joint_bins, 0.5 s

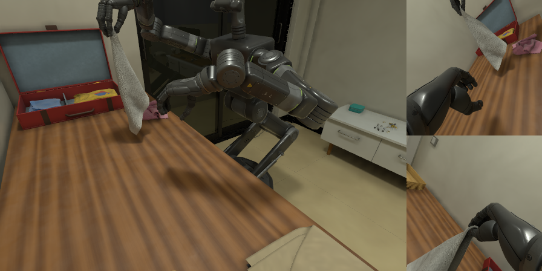R joints 120 20 -69 81 66 -70 39, 620 11 395, 39 19 -90, 81 39 44, 0, tips 16 39 125, 22 54 126, 3 49 127, -13 47 121, -28 49 109. L joints 73 67 -39 97 107 -65 -28, 541 293 194, 22 -27 -94, -58 74 -35, 36, tips 15 -21 124, 21 -72 125, 4 -72 125, -12 -73 122, -27 -75 109. Torso joints 171. Base. Camera 800 853 471, -47 -73 -51, -84 54 0

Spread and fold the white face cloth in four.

129 128 128 130 128 127 129 0 128 128 128 128 128 128 128 128 128 128 128 128 128 128 128 127 130 129 130 129 129 128 96 128 128 128 128 128 128 128 128 128 128 128 128 128 128 128 128 121 128 128
